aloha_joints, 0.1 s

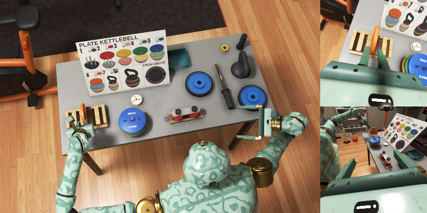R joints 66 51 32 143 -92 109 -29, 344 -219 268, 43 85 -29, 90 -37 24, 110. L joints 115 83 -74 114 -124 80 5, 598 411 133, 71 -8 -70, -10 -99 0, 23. Torso joints 134. Base. Camera 13 229 1462, 38 -12 -92, -31 -95 0
[1.999, 1.448, -1.287, 1.988, -2.157, 1.398, 0.080, 0.21, 1.160, 0.888, 0.557, 2.488, -1.610, 1.897, -0.498, 1.00, 0.134, 0.000, 0.000, 0.000]

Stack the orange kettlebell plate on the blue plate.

[1.981, 1.434, -1.294, 1.974, -2.164, 1.372, 0.093, 0.21, 1.159, 0.888, 0.556, 2.487, -1.610, 1.896, -0.498, 1.00, 0.134, 0.000, 0.000, 0.000]
